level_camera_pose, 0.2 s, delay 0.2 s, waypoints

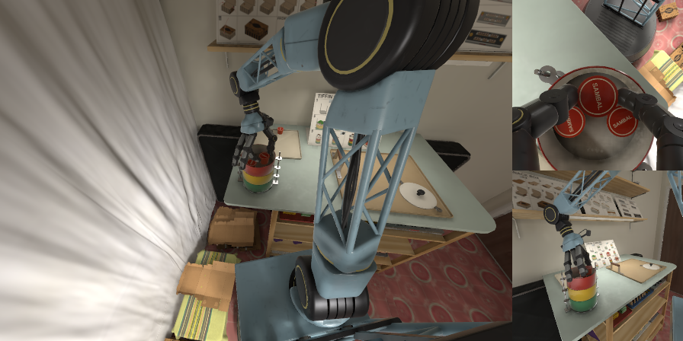R 31 484 524, 26 89 -37, -80 -1 -60, 39, tips 0 -32 176, 30 119 161, 0 30 178, -30 122 159. Base. Camera 697, 0 74 67, 100 0 0
R508621381526589463420499440039t500500500i500500500m500500500r500500500 B500500500

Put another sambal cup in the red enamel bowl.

R508623381526589463419499441024t500508498m500490497 B500500499
